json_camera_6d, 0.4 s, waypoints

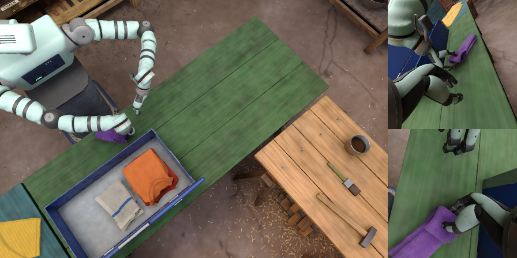R -358 23 1504, -62 26 74, 78 17 60, 23, tips 13 22 104, 18 56 105, 3 58 105. L -273 -105 1499, -2 31 95, 34 -89 30, 24, tips 13 -21 104, 18 -58 106, 3 -58 105. Base. Camera 1470, 2 -31 -95
{"right": {"position": [-0.358, 0.023, 1.504], "rotation": [-0.035, -0.950, 0.312, 0.781, 0.169, 0.601], "gripper": 0.023, "thumb": [0.013, 0.022, 0.104], "index": [0.018, 0.056, 0.105], "middle": [0.003, 0.058, 0.105]}, "left": {"position": [-0.273, -0.105, 1.499], "rotation": [-0.939, -0.333, 0.091, 0.344, -0.889, 0.301], "gripper": 0.024, "thumb": [0.013, -0.021, 0.104], "index": [0.018, -0.058, 0.106], "middle": [0.003, -0.058, 0.105]}, "base": [0.000, 0.000, 0.000]}

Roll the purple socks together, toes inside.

{"right": {"position": [-0.358, 0.024, 1.506], "rotation": [-0.034, -0.950, 0.312, 0.766, 0.176, 0.618], "gripper": 0.009, "thumb": [0.013, 0.030, 0.102], "index": [0.018, 0.050, 0.103], "middle": [0.003, 0.054, 0.104]}, "left": {"position": [-0.273, -0.105, 1.499], "rotation": [-0.939, -0.332, 0.092, 0.344, -0.889, 0.302], "gripper": 0.024, "thumb": [0.013, -0.021, 0.104], "index": [0.018, -0.058, 0.106], "middle": [0.003, -0.058, 0.105]}, "base": [0.000, 0.000, 0.000]}
